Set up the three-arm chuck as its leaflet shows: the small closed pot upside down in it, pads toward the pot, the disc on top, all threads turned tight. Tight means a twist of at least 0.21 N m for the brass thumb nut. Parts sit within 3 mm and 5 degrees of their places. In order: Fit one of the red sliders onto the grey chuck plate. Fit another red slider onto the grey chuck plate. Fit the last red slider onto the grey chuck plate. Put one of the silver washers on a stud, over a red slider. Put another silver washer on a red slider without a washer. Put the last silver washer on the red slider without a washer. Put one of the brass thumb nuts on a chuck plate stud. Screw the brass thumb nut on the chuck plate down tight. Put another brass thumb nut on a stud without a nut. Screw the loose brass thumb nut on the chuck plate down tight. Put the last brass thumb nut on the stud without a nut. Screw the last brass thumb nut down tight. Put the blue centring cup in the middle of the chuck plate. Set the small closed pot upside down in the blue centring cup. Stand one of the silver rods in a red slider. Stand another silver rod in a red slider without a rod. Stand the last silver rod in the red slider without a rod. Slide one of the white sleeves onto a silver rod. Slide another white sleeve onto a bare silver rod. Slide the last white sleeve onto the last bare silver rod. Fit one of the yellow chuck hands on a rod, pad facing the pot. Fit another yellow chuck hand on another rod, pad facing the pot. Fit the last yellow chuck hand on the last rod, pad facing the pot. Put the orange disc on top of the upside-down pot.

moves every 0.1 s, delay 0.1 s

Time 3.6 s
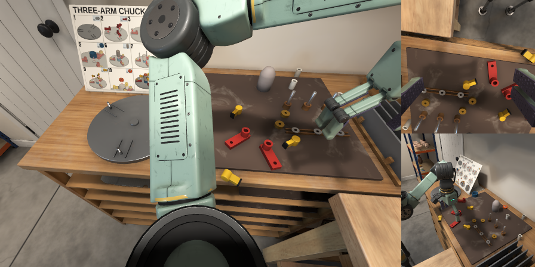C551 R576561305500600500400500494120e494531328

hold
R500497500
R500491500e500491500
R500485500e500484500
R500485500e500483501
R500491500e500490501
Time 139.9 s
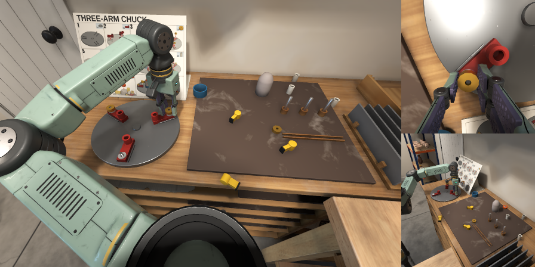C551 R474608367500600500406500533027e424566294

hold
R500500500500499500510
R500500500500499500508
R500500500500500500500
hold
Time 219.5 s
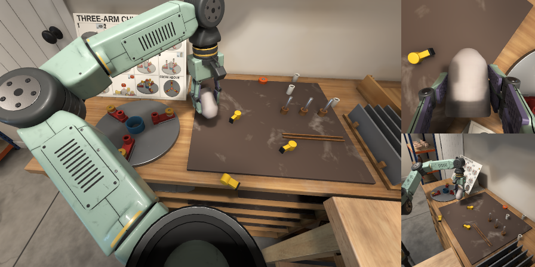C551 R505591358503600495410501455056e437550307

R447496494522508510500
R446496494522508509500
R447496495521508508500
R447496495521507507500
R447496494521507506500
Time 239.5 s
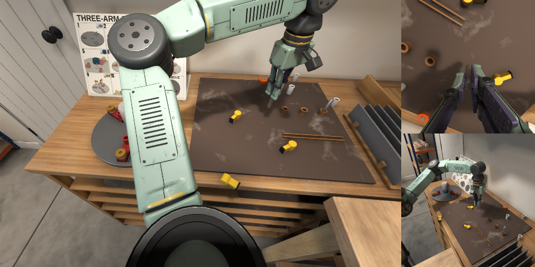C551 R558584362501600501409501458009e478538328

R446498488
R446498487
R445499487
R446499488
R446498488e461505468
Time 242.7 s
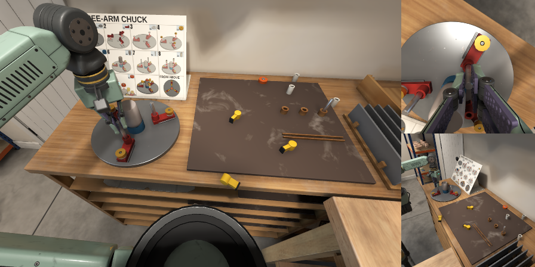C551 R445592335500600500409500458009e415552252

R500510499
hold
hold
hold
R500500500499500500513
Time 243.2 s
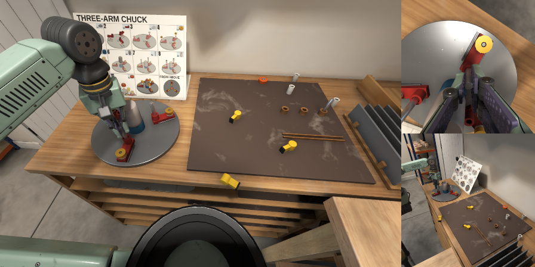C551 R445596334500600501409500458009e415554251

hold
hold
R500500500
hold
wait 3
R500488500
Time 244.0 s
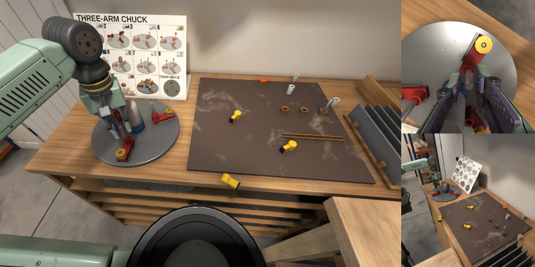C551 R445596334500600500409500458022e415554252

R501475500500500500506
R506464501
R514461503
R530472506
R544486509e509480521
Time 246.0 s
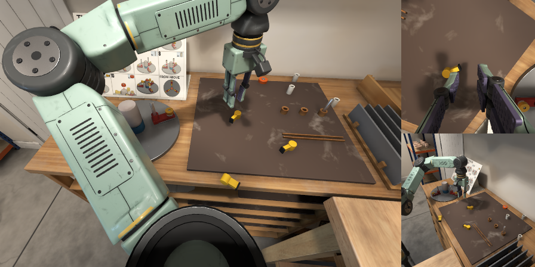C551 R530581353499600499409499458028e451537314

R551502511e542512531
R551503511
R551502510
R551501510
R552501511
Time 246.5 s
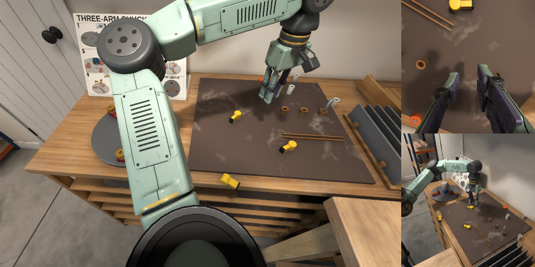C551 R562582359499600499409499458028e482540330

R551502512
R552502511
R551502511
R551501511501500499500
R552501512
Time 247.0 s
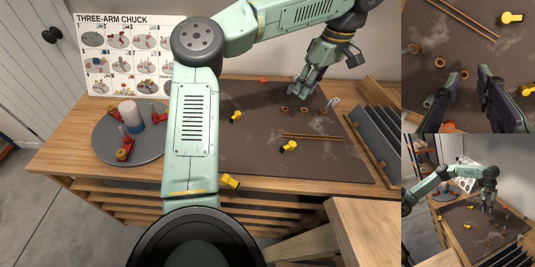C551 R587583364499600499409499458028e505541333

R551502512
R549505511
R542509510
R529513508
R514514505
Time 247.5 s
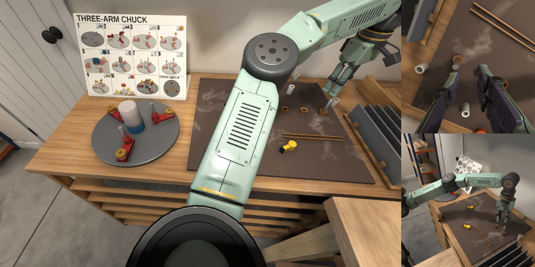C551 R613586370499600499410499457028e537546328

R504509504
hold
hold
hold
hold
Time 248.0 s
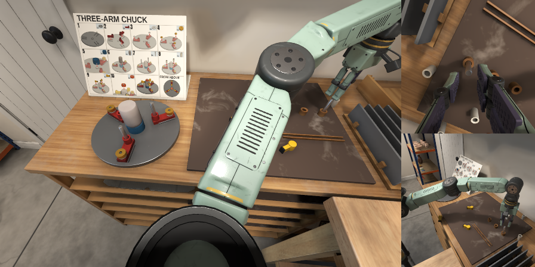C551 R617590371500600500409500458028e541549327

R500507500
R500515500
R499520500
R499520500
R500516500
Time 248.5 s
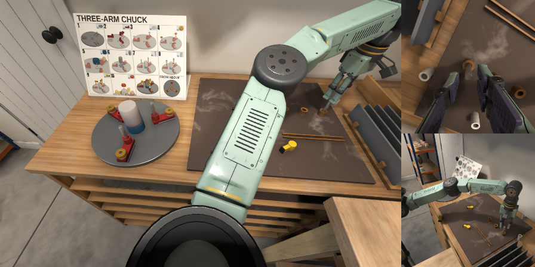C551 R617595371500600500409500458028e539551329

R500511500
R500506500
hold
hold
R500499500500500500472
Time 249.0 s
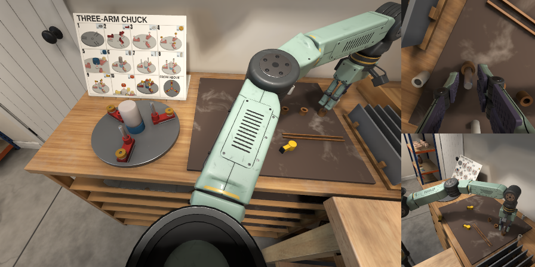C551 R617600371500600500409500458028e538553330

hold
R500500500
hold
hold
hold
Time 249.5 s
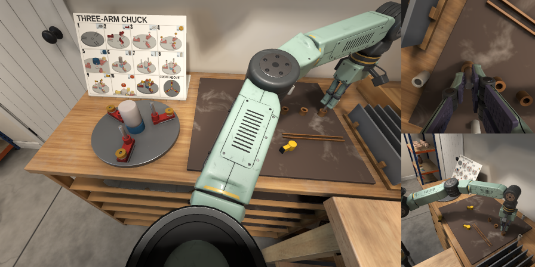C551 R617600371500600500409500458010e538553330

hold
hold
hold
hold
R500488500
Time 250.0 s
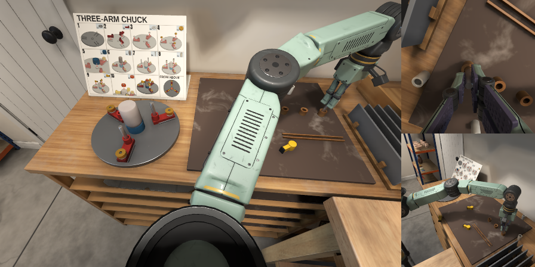C551 R617600371500600500409500458009e538553330

R497475500
R487465499
R474465499
R460474499
R451487498
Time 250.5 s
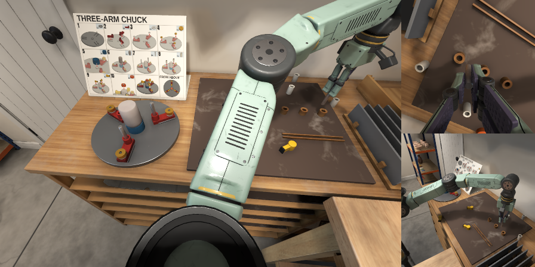C551 R610586371500600501409501458009e533546330

R446493498
R446495498
R446495498
R445495498
R446495498e450493493
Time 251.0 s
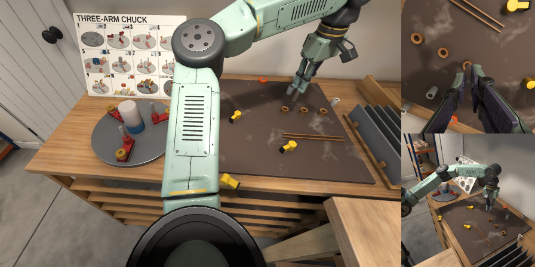C551 R580582370501600501409501458009e502541334

R446495498
R447495498
R446495498
R446495498
R445495498
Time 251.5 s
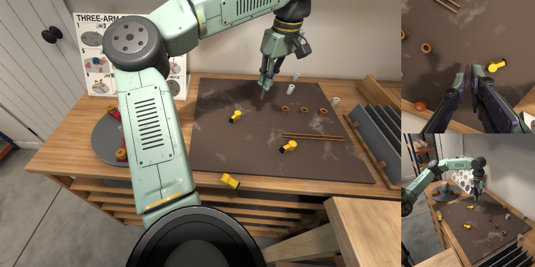C551 R551579368500600501409501458009e476539328

R445495497
R446496498
R445495498
R446495498
R446495498
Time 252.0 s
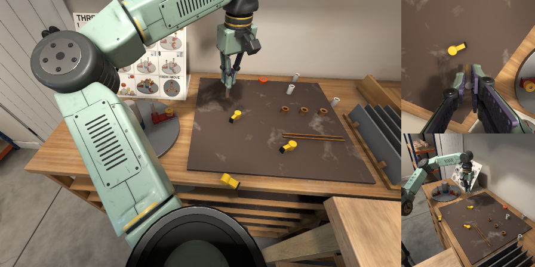C551 R522576367501600500409501458009e453541317

R447495498
R446495498
R447495498e476502475
R447495498
R447495498e481496472
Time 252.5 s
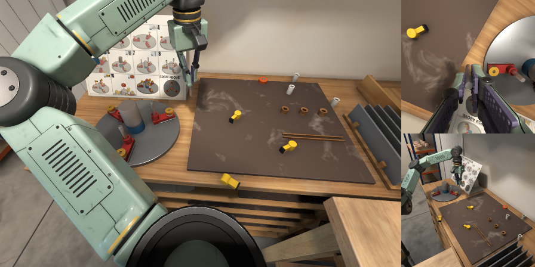C551 R492573365501600500409501458009e437544303

R447495498e484491469
R447494498e487494473
R446494498
R446495498
R446495498
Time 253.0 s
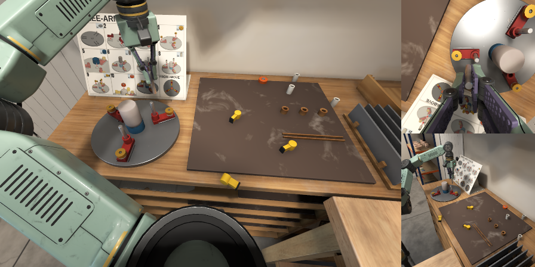C551 R463570364501600500409501458009e428542289

R448495498e494495483
R449498499e497489482
R452502498e496495486
R462514499
R476527499
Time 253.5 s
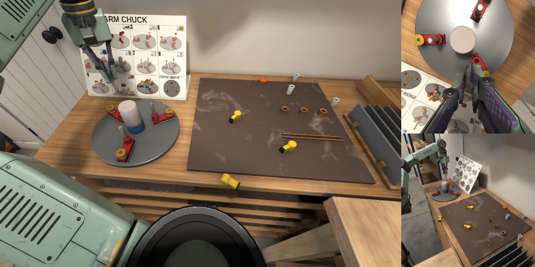C551 R435570363501600500409501458009e425541280

R489534500
R497533500
R500528500
R501521500
R501511500
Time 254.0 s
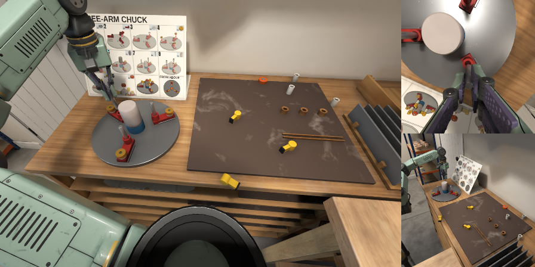C551 R431586363500600500409500458009e420550277

hold
hold
hold
R500503500
R500507500
R500508500
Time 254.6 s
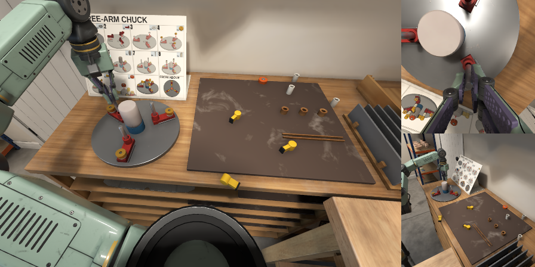C551 R431589363500600500409500458009e419552276

R500508500
R500511500
R500513501
R500512500
R500508500
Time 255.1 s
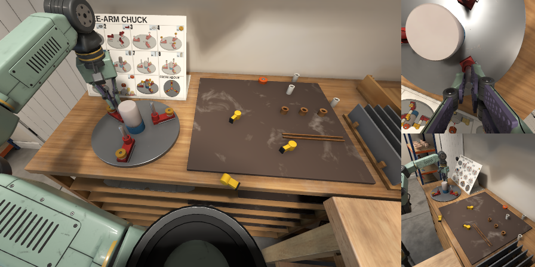C551 R431595363500600500409500458009e419554276

R500505500
hold
hold
R500501500500500500513
hold
hold
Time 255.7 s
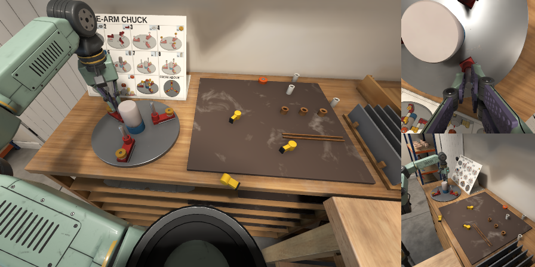C551 R431596363500600500409500458010e418555276

hold
hold
hold
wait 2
R500488500
R501474500500500500514
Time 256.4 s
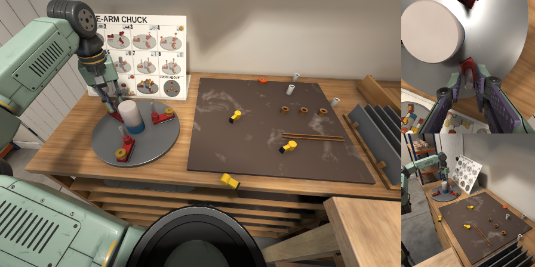C551 R431596363500600500409500458022e418556276

R507463502
R516460504
R532473507500501500500
R545489511501502501500
R552500513501502501500
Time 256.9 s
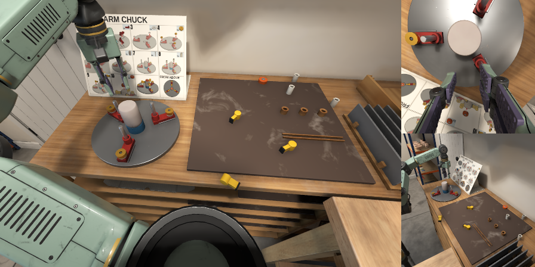C551 R441580365500600500409500458036e422547280

R553504513501502500500
R553505512502502500500
R554505513502503500500
R552504512502503500500e517494524
R552505512502502500500
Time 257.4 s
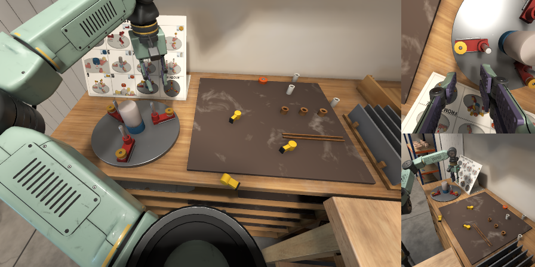C551 R470582372498600503407500463036e429545292

R554505512502502500500
R553504513502503500500
R552504513502503501500
R553505513503503501500
R553505513503503500500
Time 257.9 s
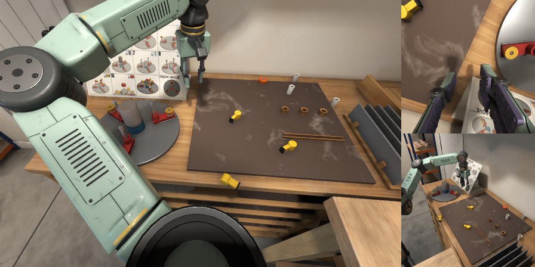C551 R499584379497600507406499467036e441542307

R553505513502503500500
R552504512502502500500
R552504512503502500500
R554504513503503500500
R554505513503503500500
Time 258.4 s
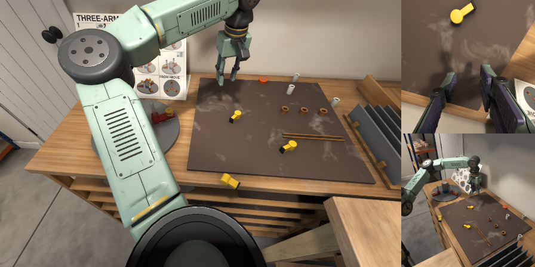C551 R528586387496599511404500471036e460542322

R553505513503503500500
R552505512502503500500
R552504512502503500500
R554505513503503500500
R554505514503502500500
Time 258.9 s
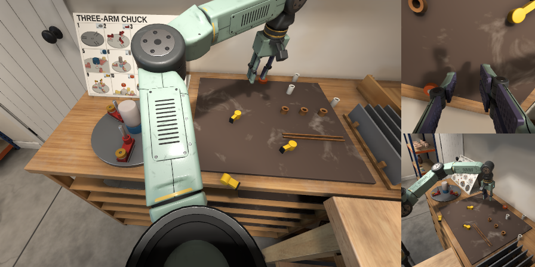C551 R557589394496599514403500477036e484543332

R552505513502502500500
R552504513503503500500
R552505513
R548508512502502500500
R543512511502502500500
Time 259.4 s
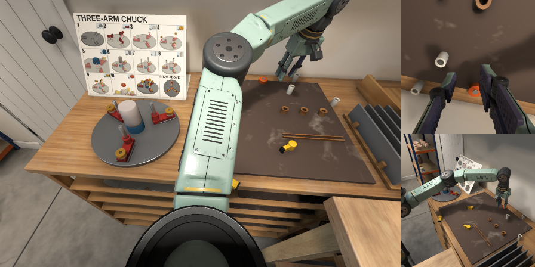C551 R586592401496598517402500480036e515548335

R530515508
R515516504502501500500
R504509503
hold
hold
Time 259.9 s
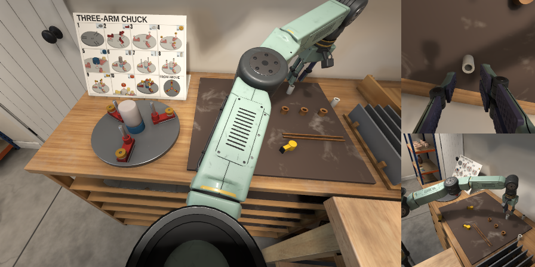C551 R597598403496598519402500483036e533553332

hold
R500508500
R500516500
R500520500
R500520500
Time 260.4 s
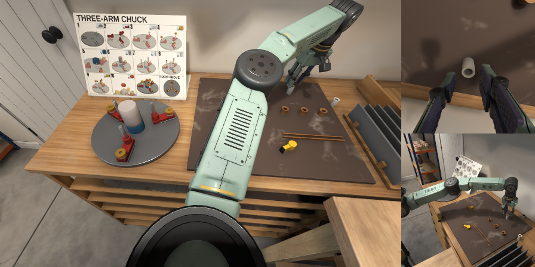C551 R597602403496598519402500483036e531555333

R500517500
R500512500
R500505500
hold
hold
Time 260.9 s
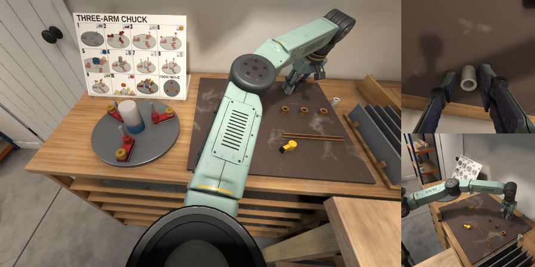C551 R597609403496598520402500483036e529558335

R500500500500500500476
hold
hold
hold
hold
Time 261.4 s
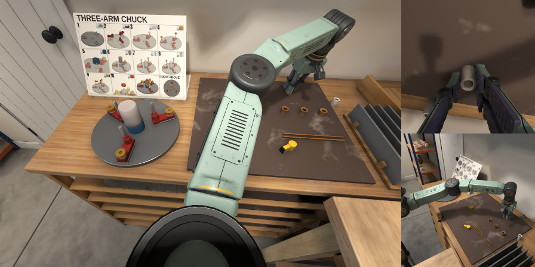C551 R597609403496598520402500483021e529558335

hold
hold
hold
hold
hold
R496489498
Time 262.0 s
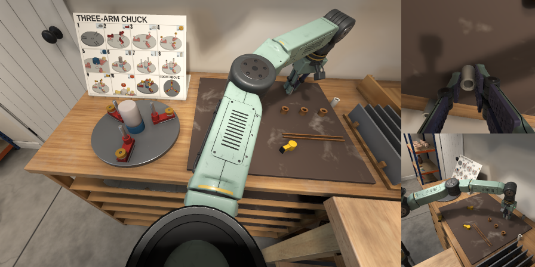C551 R597609403496598520402500483020e529558335

R489479495
R474477489500499499500
R460483483499498500500
R452487479499498500500
R451491478499498500500
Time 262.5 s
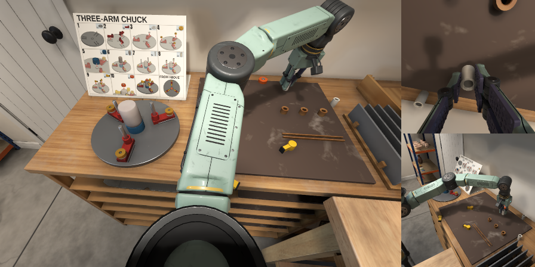C551 R586601399497598520402500481020e514551336

R450493477499497500500
R450493478
R450493478498498501500
R450492478498497501500e450500488
R450492478499497500500e452504487
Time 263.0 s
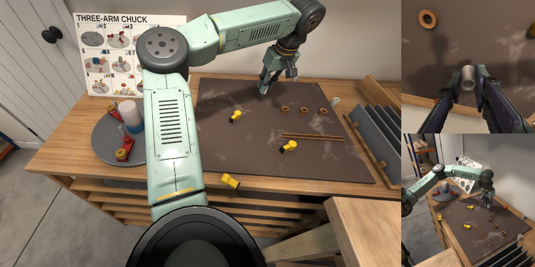C551 R560596387496598520403501478020e483544332

R450493478499497500500
R450493478499497501500
R450492478499497501500
R451492478499497500500
R451492479499497500500
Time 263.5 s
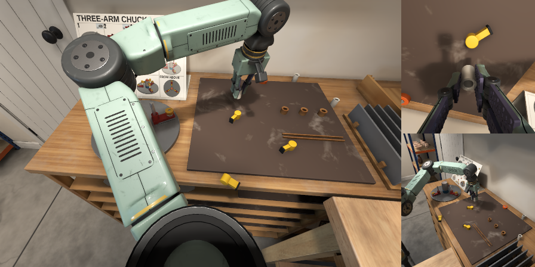C551 R533592374495598520404500472020e457544321

R450493478499497500500
R450493478499497501500
R450492479499497501500
R451492478498497500500
R450493478499497500500e470503457
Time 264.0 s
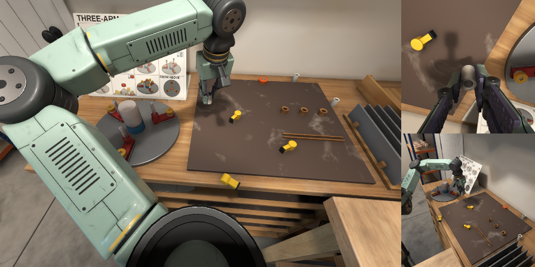C551 R507588362493598520406500467020e436544302

R451493479e474500455
R451492479499498501500
R451492478499497500500
R450493478499497500500
R451493478499497500500
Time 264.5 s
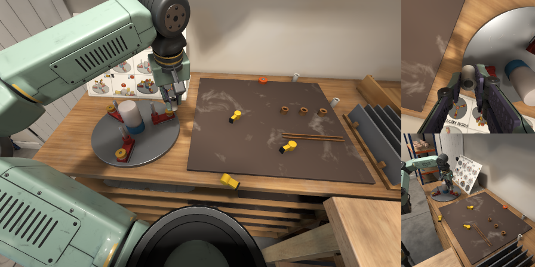C551 R480584350493598519407500463020e421547278

R451492479e490503454
R450492478500498501500e495494448
R453495479500497501500e499492451
R459500482e499500462
R470508488
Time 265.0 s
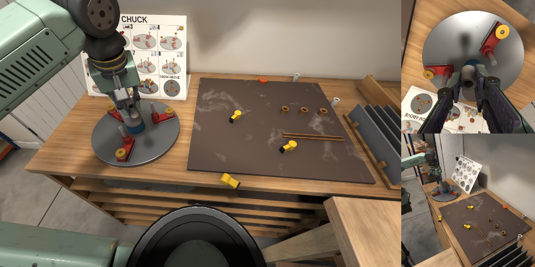C551 R454580338492598519409500459020e417548252

R484513494
R495509498
R499503499
R500500499500499500500
R500500500
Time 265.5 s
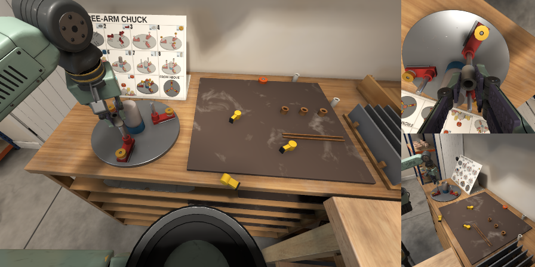C551 R445584334491598518409500458020e416552245

hold
hold
hold
R500504500
R499508500
R499509500
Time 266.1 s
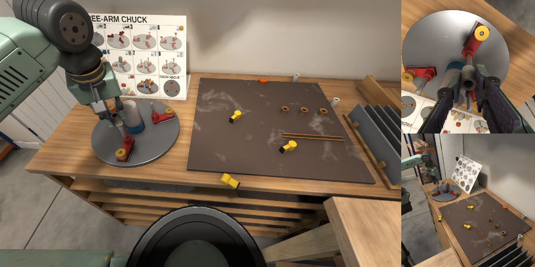C551 R445584335492598518410500457020e416552245

R500509500
R500514500
R500520500
R501523500
R501521500
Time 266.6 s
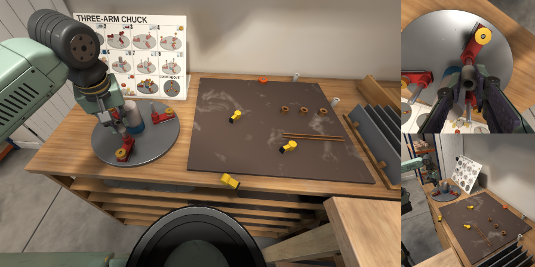C551 R445592334492598518410500457020e415556244

R501517500
R500512500
R500506500
hold
hold
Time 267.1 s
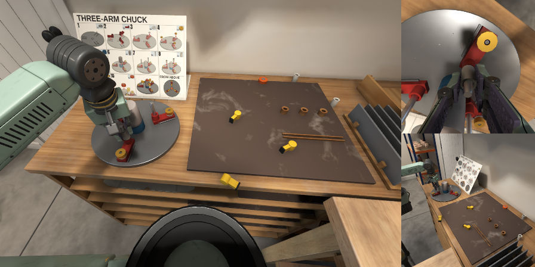C551 R445599335491598518410500457020e414560243

R500501500500500500511
hold
R500500500
hold
hold
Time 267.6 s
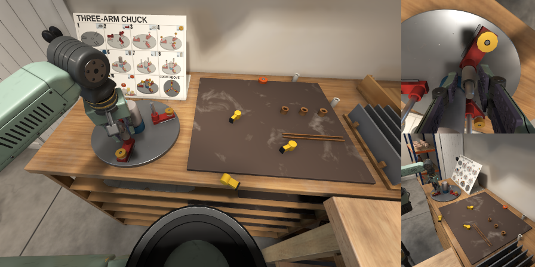C551 R445600334491598518410500457031e414560243

hold
R500488500
R500474500
R501461501
R505455503500500500505
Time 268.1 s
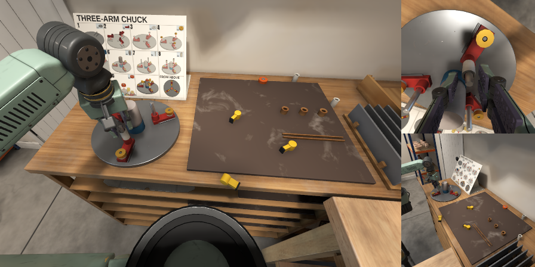C551 R445592334491598518410500457031e414557244

R518463510500502500500
R532475518501503501500
R542490523502504501500
R546500526502505501500e509484537
R548505527503506501500
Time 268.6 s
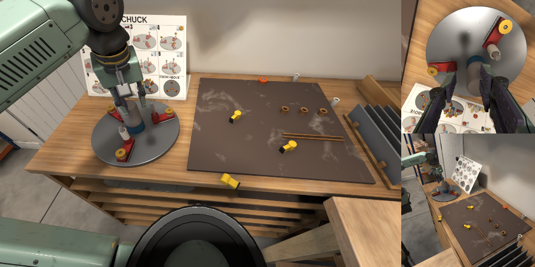C551 R460578343491598520408500462036e418546256

R548505527504506501500
R548505526504506501500
R548505526504507500500e513505549
R549506527504507500500e515509550
R548506527504507500500e520502545
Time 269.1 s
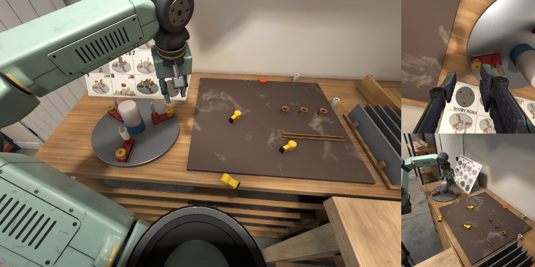C551 R486581358492596527404500473036e424541279

R547505526504507501500e523499541
R548504526504507500500e525509545
R549506527504507500500e526512544
R548506527505507500500
R548505527505508500500
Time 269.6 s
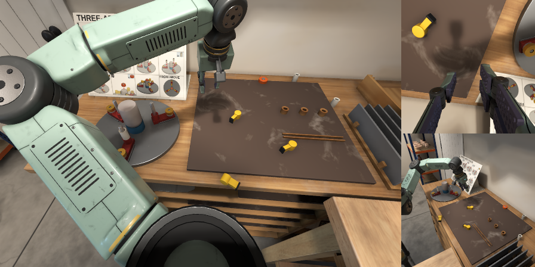C551 R513584372495594534401500486036e438544304

R547505526505508500500
R548505527505508500500
R549505527505508500500
R549505527505508500500
R548505527505507499500
